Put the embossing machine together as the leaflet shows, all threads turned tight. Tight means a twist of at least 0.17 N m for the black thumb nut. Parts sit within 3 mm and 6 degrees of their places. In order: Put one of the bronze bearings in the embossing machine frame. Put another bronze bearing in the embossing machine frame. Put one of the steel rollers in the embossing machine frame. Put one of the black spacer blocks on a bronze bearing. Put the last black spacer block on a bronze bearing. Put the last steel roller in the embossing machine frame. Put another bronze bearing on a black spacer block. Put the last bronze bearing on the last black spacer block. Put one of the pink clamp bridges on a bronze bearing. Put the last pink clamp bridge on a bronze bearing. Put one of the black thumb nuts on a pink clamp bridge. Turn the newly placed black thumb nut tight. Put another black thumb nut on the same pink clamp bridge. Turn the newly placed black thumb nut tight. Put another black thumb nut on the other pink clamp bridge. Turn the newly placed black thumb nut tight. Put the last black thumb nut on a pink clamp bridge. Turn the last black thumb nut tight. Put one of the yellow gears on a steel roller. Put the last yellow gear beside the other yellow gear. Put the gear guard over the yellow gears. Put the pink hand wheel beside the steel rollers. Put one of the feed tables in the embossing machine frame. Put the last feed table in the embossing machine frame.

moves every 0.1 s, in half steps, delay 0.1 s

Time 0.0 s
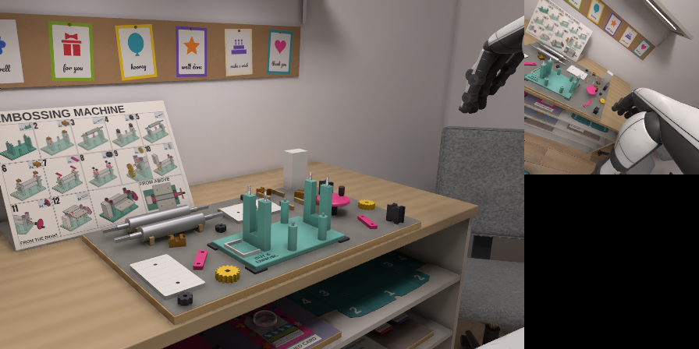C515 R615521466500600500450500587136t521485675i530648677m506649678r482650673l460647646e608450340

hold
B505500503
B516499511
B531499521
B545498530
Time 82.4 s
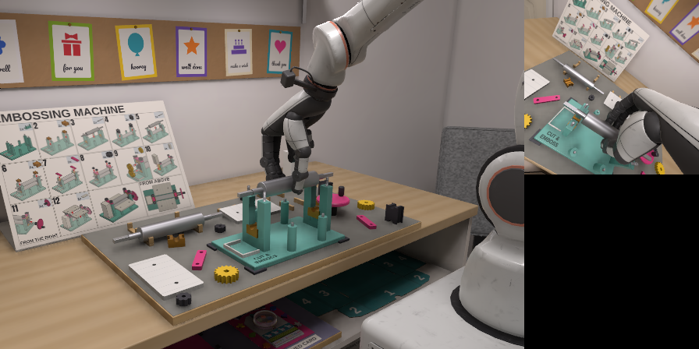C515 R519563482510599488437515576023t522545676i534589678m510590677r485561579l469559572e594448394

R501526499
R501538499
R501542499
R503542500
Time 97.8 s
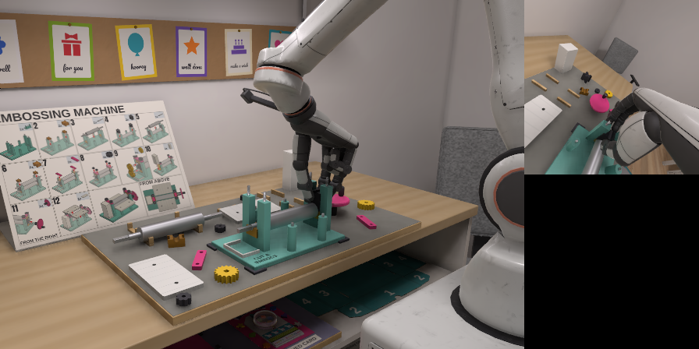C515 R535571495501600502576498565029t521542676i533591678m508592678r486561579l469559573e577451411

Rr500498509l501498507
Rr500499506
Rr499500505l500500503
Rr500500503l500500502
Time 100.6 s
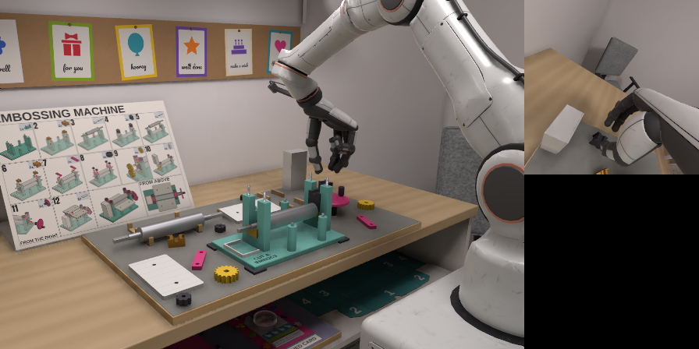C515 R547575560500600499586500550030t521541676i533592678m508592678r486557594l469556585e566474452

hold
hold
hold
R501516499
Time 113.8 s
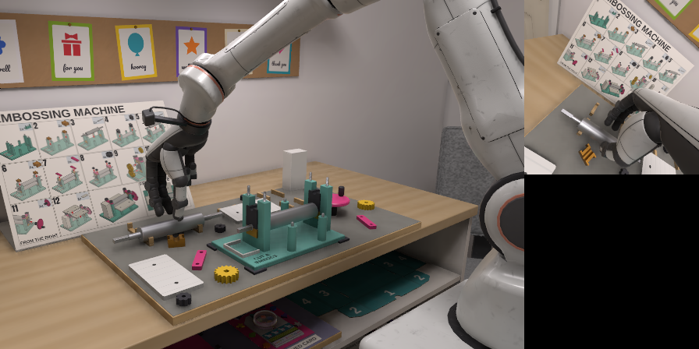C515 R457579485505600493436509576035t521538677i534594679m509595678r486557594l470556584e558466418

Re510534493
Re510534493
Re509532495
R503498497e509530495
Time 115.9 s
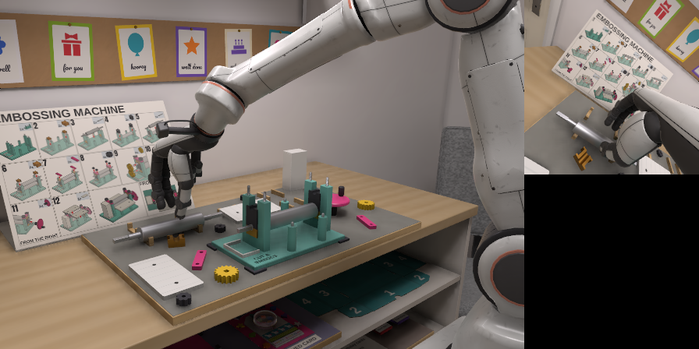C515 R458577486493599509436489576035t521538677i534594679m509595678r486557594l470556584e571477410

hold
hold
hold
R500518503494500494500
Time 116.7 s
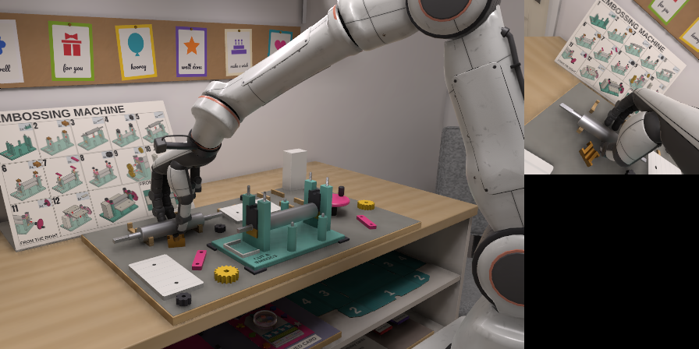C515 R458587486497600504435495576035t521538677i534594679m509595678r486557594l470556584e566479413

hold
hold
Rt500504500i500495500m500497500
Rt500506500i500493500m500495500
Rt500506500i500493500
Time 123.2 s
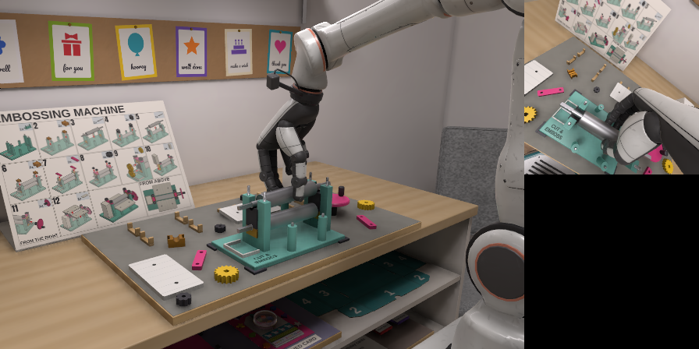C515 R519569483521594472440535571023t520544676i534588679m508589677r486561580l469559572e590473400

hold
hold
R503492500
R503488500
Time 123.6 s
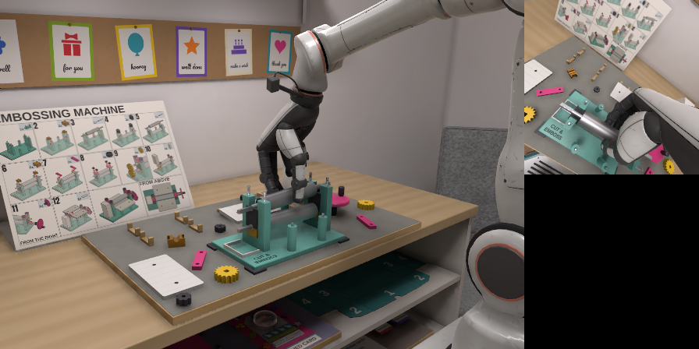C515 R519570483521594472440535572023t520543676i534588679m508588677r486561580l469559572e590473400

R503486497507502507500
R506484494515504516500
R509484492518504519500
R509486495518504519500
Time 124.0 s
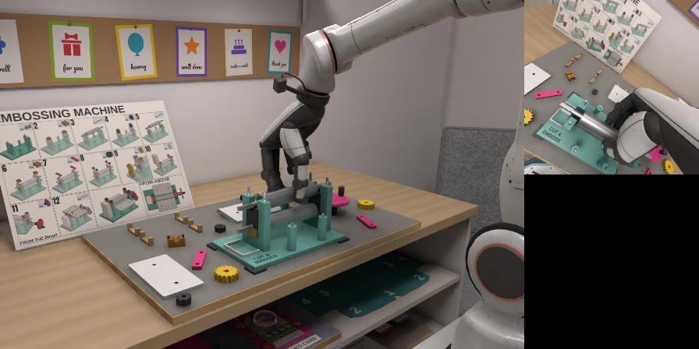C515 R519569483514597478439525575023t520544676i534588679m508589677r486561580l469559572e593473396

R506490494512502516500
R504490496508502511500
R503492500506502506500
hold
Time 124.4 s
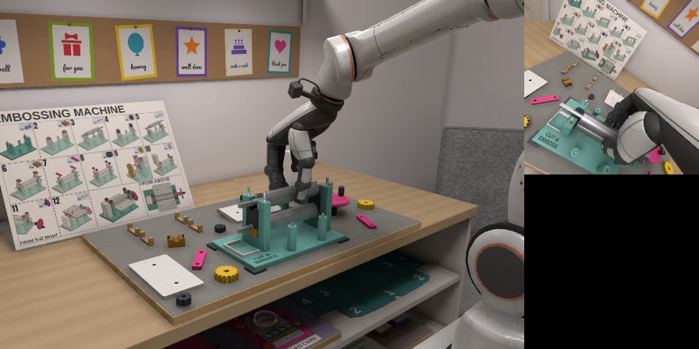C515 R520568483503599487438512578023t520543676i534587679m508589677r486561580l469559572e600473387

hold
R500494500501500501500
R500496497504502502500
R500502497
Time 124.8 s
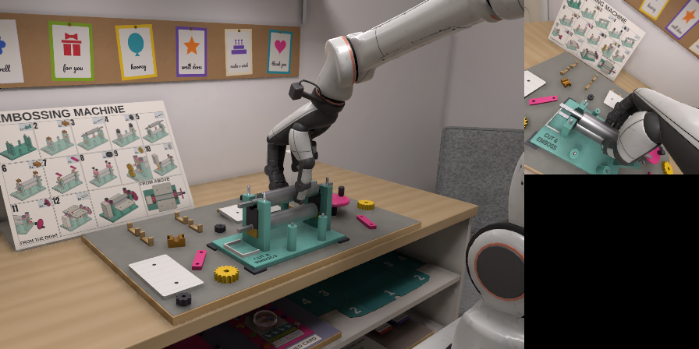C515 R520568483503599489439511578023t520543676i534587679m508589677r486561580l469559572e600473386

R501506499
R501502501
hold
hold
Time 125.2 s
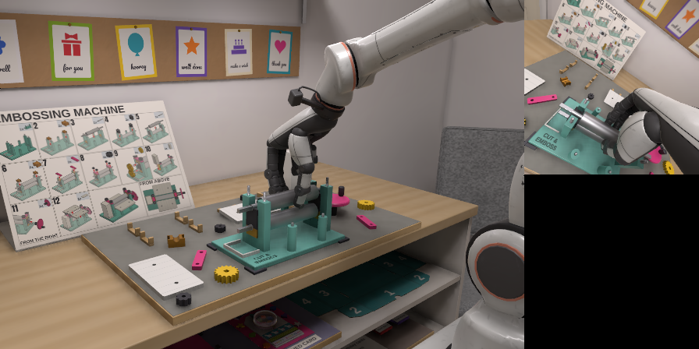C515 R520570483503599490439510579023t520543676i534587679m508589677r486561580l469559572e600473386

R501498499t503523493i498486495m500490496
Rt501508498i499495499m500497499
Rt500499500i500501500m500501500
Rt500499500i500501500m500501500
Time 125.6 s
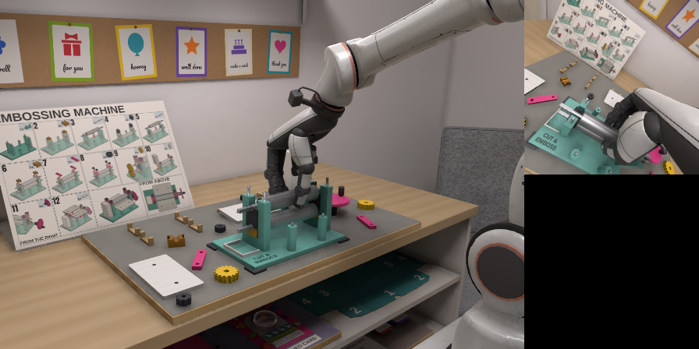C515 R520570483503599490439510579025t520542677i534588679m509589678r486561580l469559572e600473386

Rt500499500i500502500m500502500
Rt500498500i500502500m500502500
Rt501496500i500506500m500505500r500499502l500499502
Ri500506499r500496505l500500504
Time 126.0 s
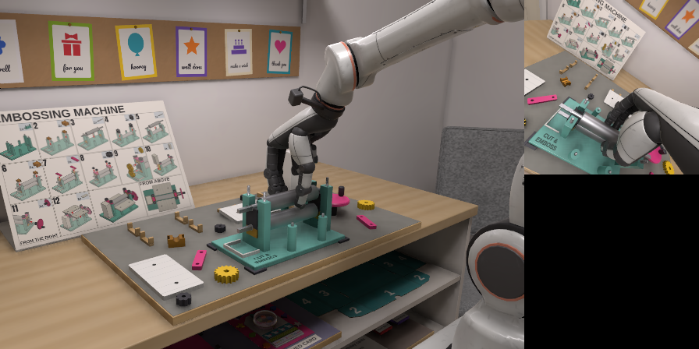C515 R520570483502599490439510579030t519540677i534591679m509592678r486561580l469559572e600473386

Rt501499500i500503499m500502500r500497509l500498504
Rt501501500m500499500r500499506l501497508
Rr500500504l501498505
Rr500500503l500500504
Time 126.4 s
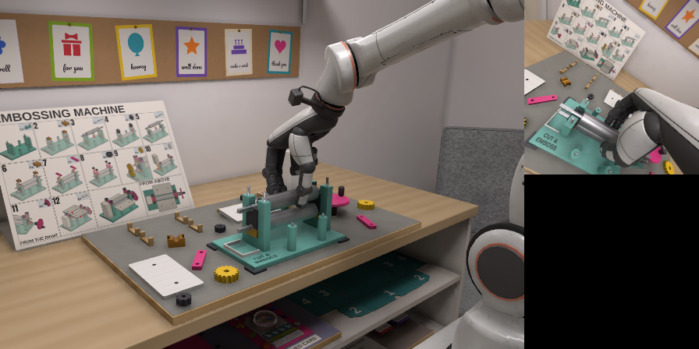C515 R520570483502599490439510579036t521538677i534595678m509595678r486558588l469556579e600473386

Rr500500503l501500502
Rr500500503l501500502
Ri500499500r500500503l501500502
Rr500500503l500500502
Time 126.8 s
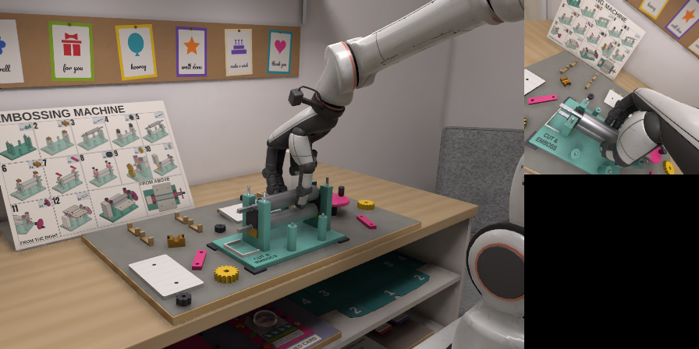C515 R520570483503599489439510579035t521538677i534595678m509594678r486557591l470556583e600473386

R500496500
R500478500l501499501
R503458500
R503444500
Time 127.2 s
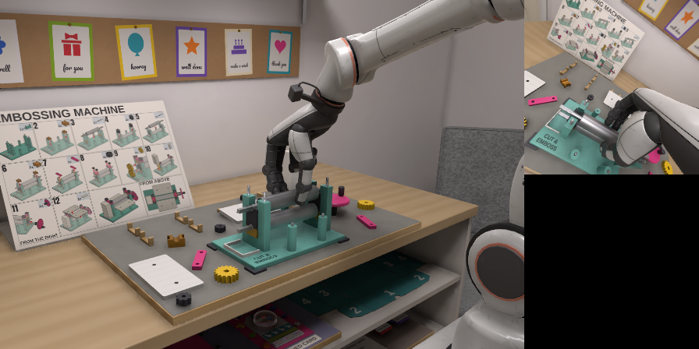C515 R519567483502599489439510579035t521538677i534594678m509594678r486557594l470556585e601474386

R500446500
R500466500
hold
R500500500500500500500
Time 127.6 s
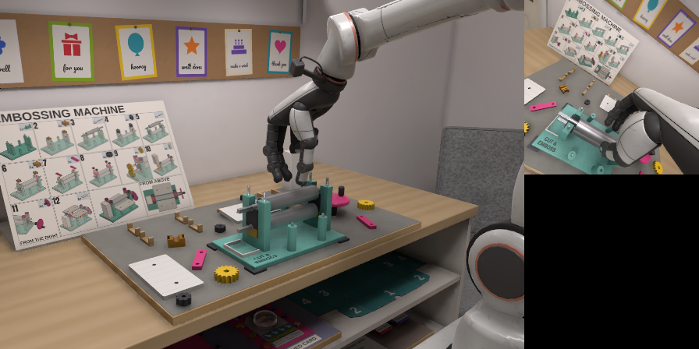C515 R520558483502599490439510579034t521538677i534594678m509594678r486557594l470555585e602474383

hold
Ri500501500
R503500500t500494501i499508502m500495497
Rt500478503i496525504m499478480
Rt500465502i494537502m499467453
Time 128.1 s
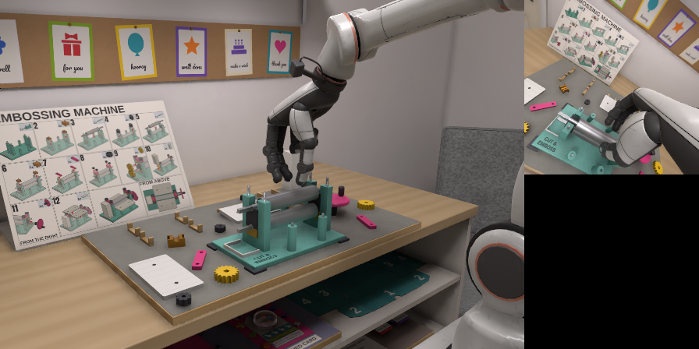C515 R520558483503599490439510579038t521535677i533599680m508591676r486557594l470555585e602474384

Rt500455497i491538497m500477445
Rt500467496i492530494m501492452
Rt501480496i494517495
Rm501499489
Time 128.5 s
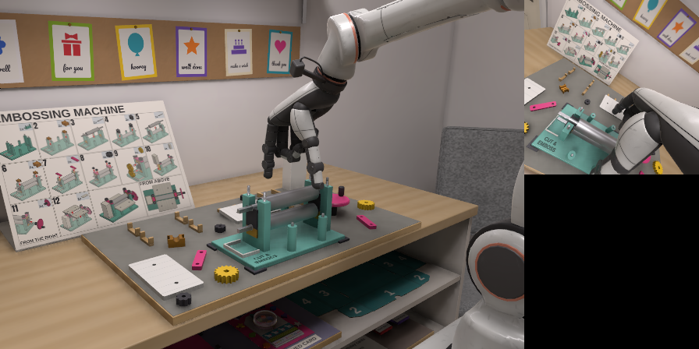C515 R520558483502599490439510579095t521488676i524645677m508563612r486557594l470555585e602474383

Rm500499496
Rt500499500m500499498
Rm500500499
hold
hold
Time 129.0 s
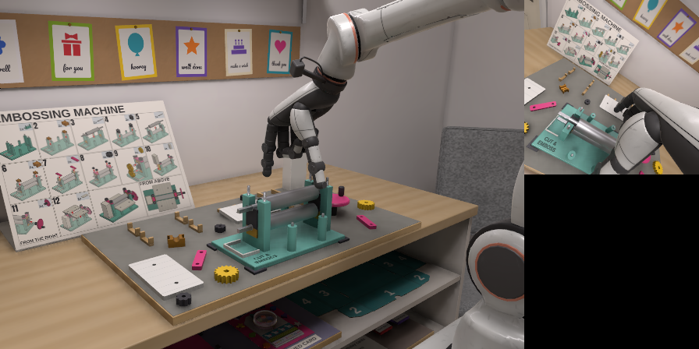C515 R520558483502599490439510579100t521484675i522648676m509562606r486557594l470555585e602474383

hold
R483494497503502497500t500509501i500488502
R468488495507504493500t500515501i500483502
R462486492510506490500t500515501i500483502
R462486492510506490500t500513500i500487500
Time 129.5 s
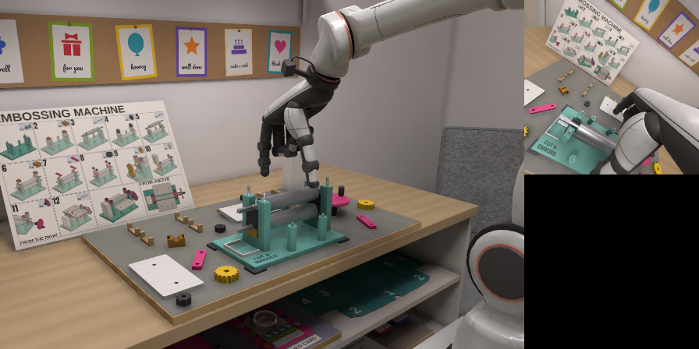C515 R516557482505600492441509580086t522493676i522637678m509562606r486557594l470555585e602474385

R462486492509504492500t500513500i500488500
R462488492507504490500t500514500i500489500
R462490492507504490500t500513500i500487498
R462490492509504492500t500511499i499488492
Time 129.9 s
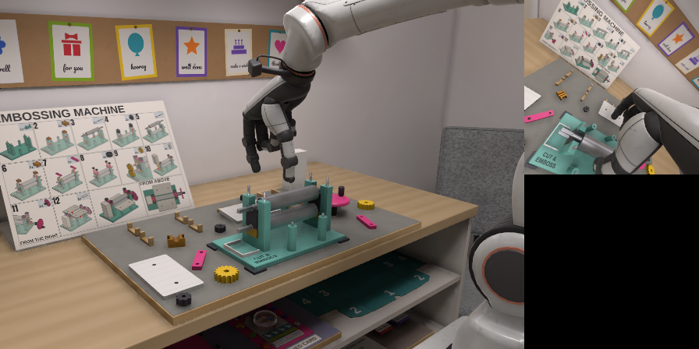C515 R508554481512599499445508583060t522510676i522621678m509562606r486557594l470555585e600473390

R463492494509504492500t500509495i500488486
R462492492507506490500t500510488i502488481
R462494492507506490500t501509483i503489486
R461496494507504490500t500504491i502490493
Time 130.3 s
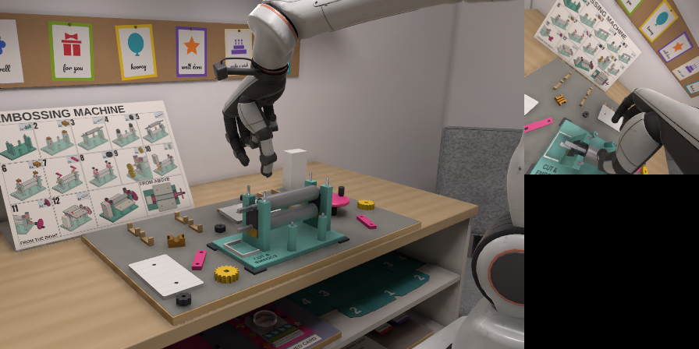C515 R500552480520598504449507586037t522524671i522603663m509562606r486557594l470555585e595473395

R461498494506504492500t501504490i500498498
R462498492506504492500t501508494i500496500
R462502492507504490500t500503499i500499500
R462506492507504490500t499501503i500496499m500500498r500500498l500500498
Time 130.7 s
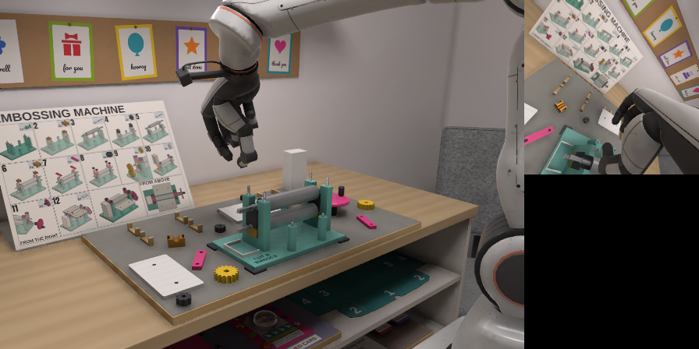C515 R491552478527596509452506588026t523532657i524596656m509562605r486557594l470555585e586473400

R463512494506504489500t500501498i500498500m500501500r500499500l499500500
R466514494506506489500m500500501r500500501l500500501
R469520494507506490500t501502496r500500501l500500501
R470524495507504490500t501503499
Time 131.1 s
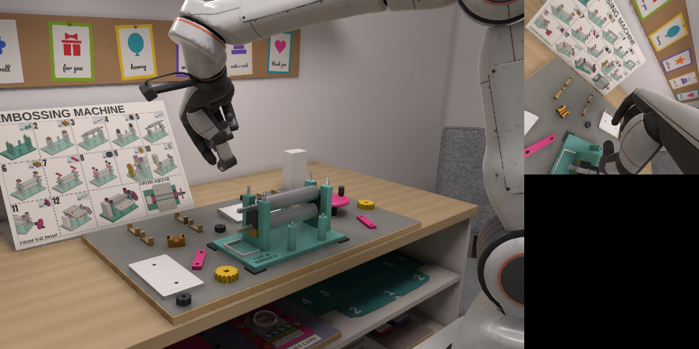C515 R483554477536593512456505590021t523535656i524593656m509562605r486557594l469555584e574475403

R473526495506504489500i500498499m500500499
R473528495506504489500t501506499i501495498m500500496r500501497l501500497
R476528495506504492500t500501500i500499500m500501500r499500500l501500500
R479530495506504492500t500503499i500498499m500501500r500500499l501500499
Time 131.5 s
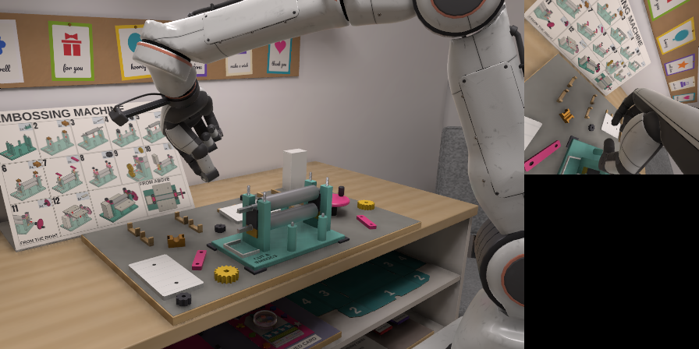C515 R476560476544589516460504592017t524538654i525591656m509561604r486557593l470556584e563479406

R480532497506506489500t500500501i499503501m500500503r500500502l500500501
R480532497506506489500r500500501l500500501
R482534495506504489500
R483534497506504489500
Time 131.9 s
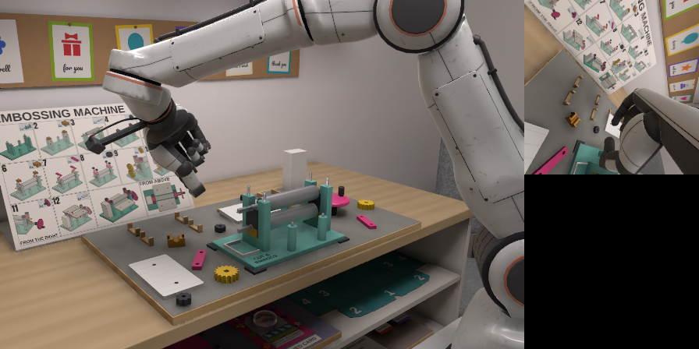C515 R472567475551584517464502593015t524540655i524592656m509562605r486557594l470555584e552484408

R483534497506504489500
R482534495504504490500
R482534495504506490500
R483534497506506489500
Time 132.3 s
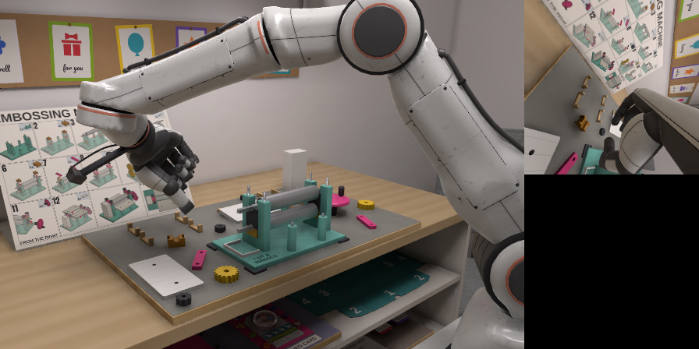C515 R467575474559579519468501595016t524540655i524593656m509561606r486557594l470555585e541491409

R483534497506504489500
R484534498504504490500
R489534500503504492500
R494532500503502494500
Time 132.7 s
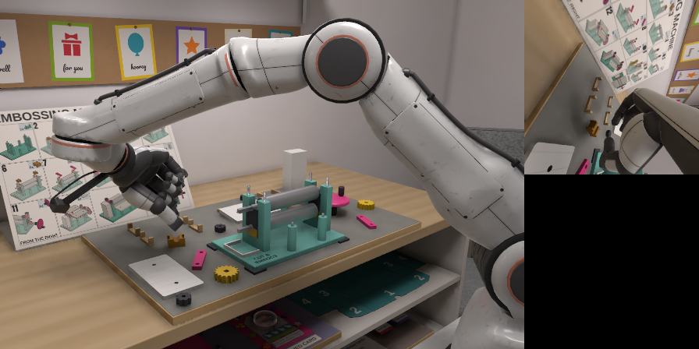C515 R464582474566573519472500596016t524540655i524593656m509561606r486557594l470555585e531500410

R499518499
R501504499
hold
hold
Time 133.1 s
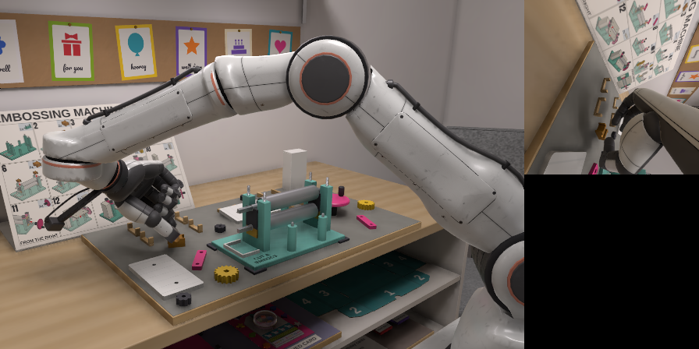C515 R463587474568570520473500596016t524540655i524593656m509561606r486557594l470555585e528504410

R503498500
R503500500
R504512499
R506524500497500500500
R504528499
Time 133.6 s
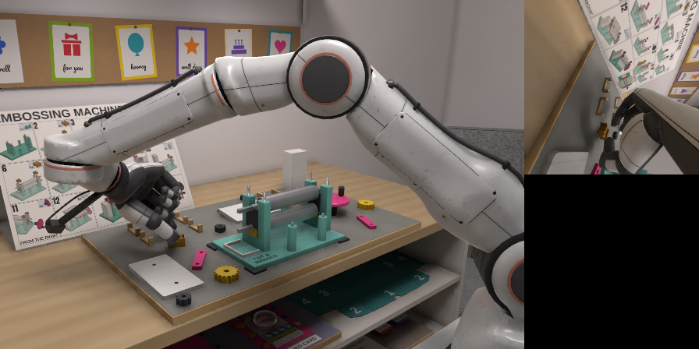C515 R463589474568571519473500596016t524540655i524593656m509561606r486557594l470555585e528504410

R503522500
R503512500
hold
hold
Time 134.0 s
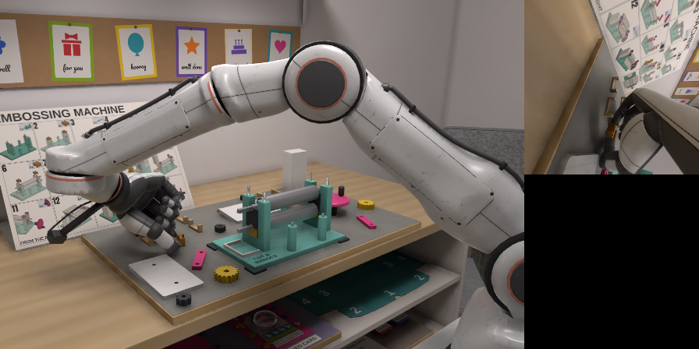C515 R463593474568571519473501596016t524540655i524593656m509561606r486557594l470555585e526505411

Rt500503500i500497500
Rt501505500i501495500
hold
Ri501495500
Rt500502500i500495500
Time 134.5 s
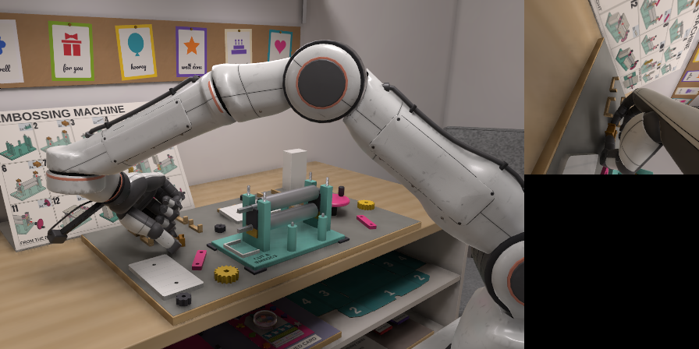C515 R463593474568571519473501596010t524544655i525589656m509561606r486557594l470555585e526505411

Ri500495500
Rt500498500i500499500
Rt500501498i500498498m500500498r500500498l500500499
Rt501504497i501496497m500499495r500500496l501500496
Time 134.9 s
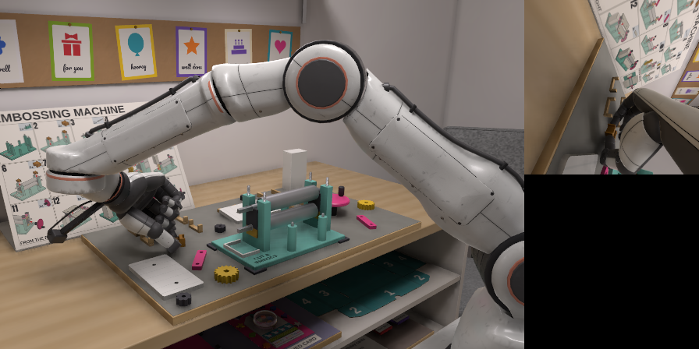C515 R463593474568571519473501596009t524544655i525586657m509561606r486557594l470555585e526505411

Rt501506497i501495497r500500496l501501496
Rt500503499i500497499m500500495r500500496l502501496
Rt500502500i500498500m500500495r500500496l501501496
Rr500501496
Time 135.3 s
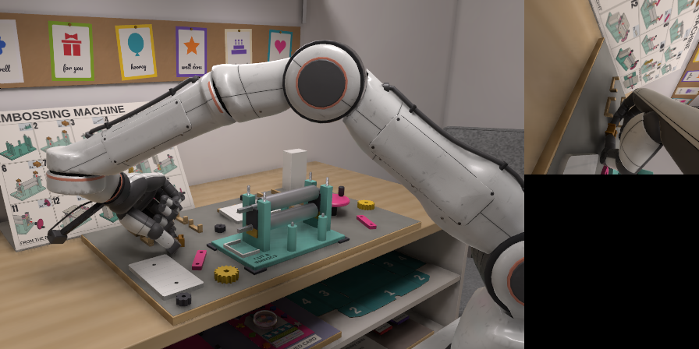C515 R463593474568571519473501596007t524545653i525585656m509561600r486557589l470556580e526505411

Rm500500496r500501496l500500497
Rm500501497r500501497l500501498
R501494499
R500480497500494506500m500502499r499502498l500501499
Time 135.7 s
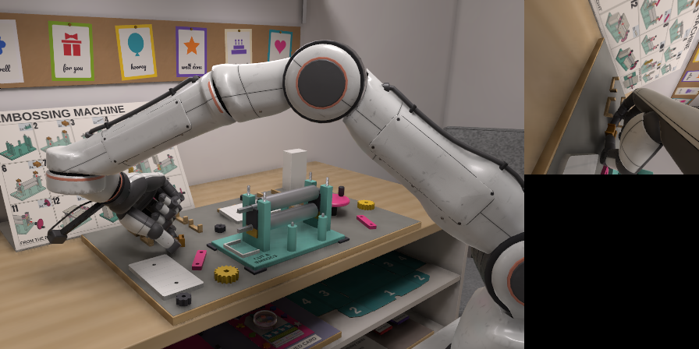C515 R463593474568571519473501596007t524545654i525586656m509561595r486558585l470557576e526505411

R497468497497488511500
R496466496494482520500t500503500i501496499
R493476496490474527500t500504499m500500499r500501499l501500499
R489480494485470531500t500505499i501495498m500500497r500501498l500501498
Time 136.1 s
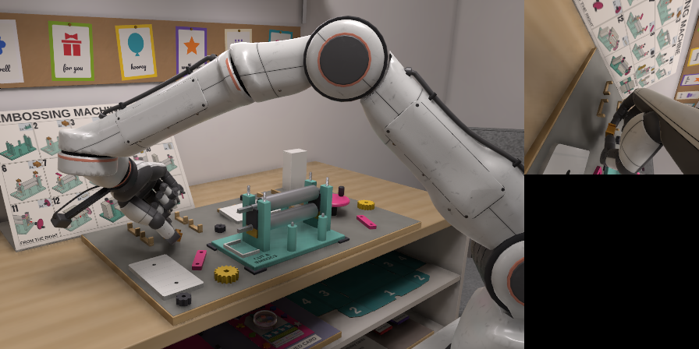C515 R461588473558578523462500593008t524545655i525585657m509563594r485559583l469558576e533498409

R487482493482468534500i501495498r500501497
R487484493480466534500t501506498i501494497m500501497r500501497l500501498
R489486494478466532500t501507497i501493497
R486486497475466532500
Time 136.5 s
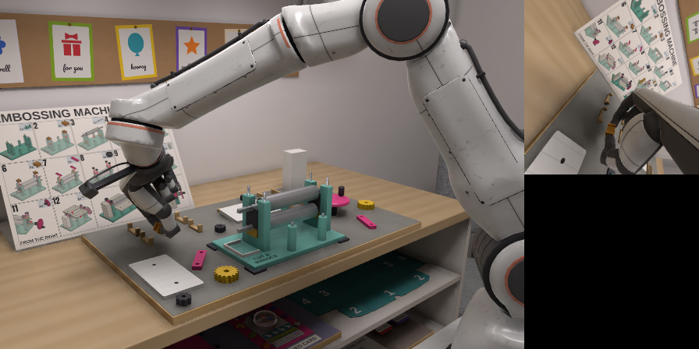C515 R456586472533591523440502580008t524545655i526585656m509564590r486560580l469559573e549486408

R486488497474468531500m500500499l501500499
R487490498475472526500
R489492500478476521500
R490494501481478518500
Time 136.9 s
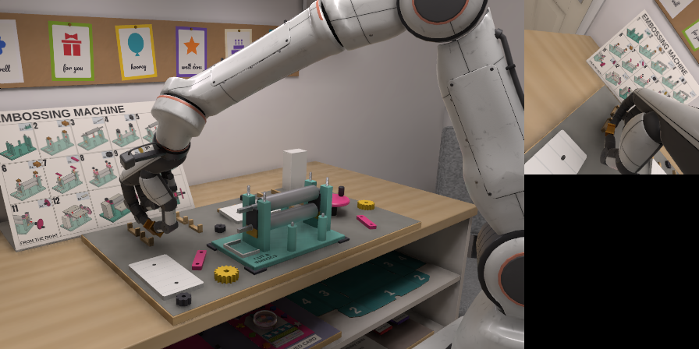C515 R452585470511599511423502564007t524546654i525585656m509564589r486560580l469559572e561480409

R491496503484482515500
R491494503484484512500
R493496501484484512500
R493496501486486511500
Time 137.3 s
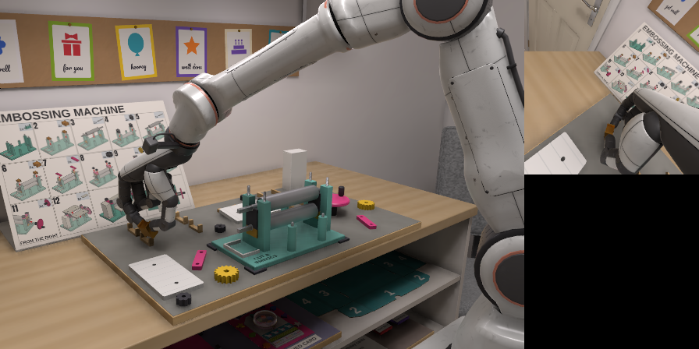C515 R449585470501600500415501552007t524546654i525585656m509564589r486560580l469559572e563480412

R494498503484486510500
R493498501483484508500
R490500501481482510500
R487498501479480509500
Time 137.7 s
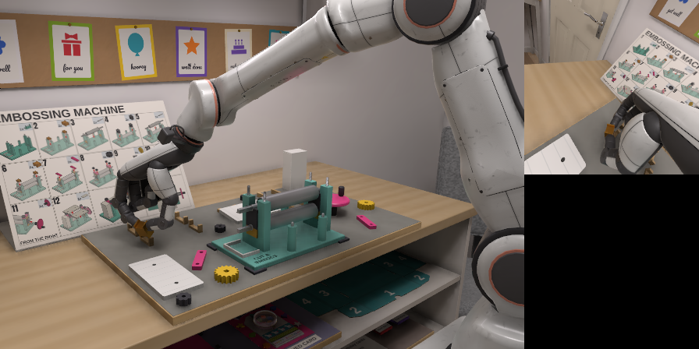C515 R446585469496599488409501542007t524546654i525585656m509564589r486560580l469559572e563481415

R487500501474478511500
R482502501469472511500
R477504502464468512500
R474504502462466509500
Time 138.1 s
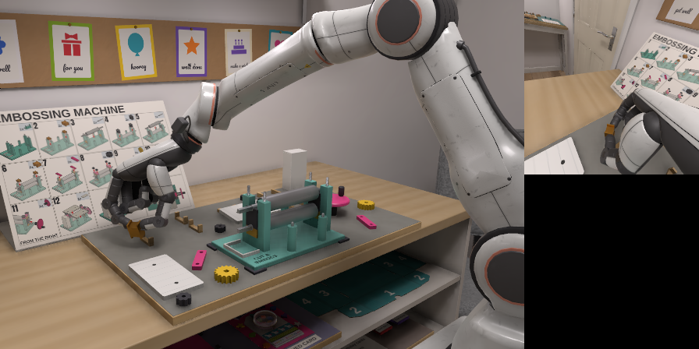C515 R442585468494595468403501524007t524546654i525585656m509564589r486560580l469559572e557486424

R474504502462466506500
R476506501465468504500
R479508501466472502500
R480508500467474501500
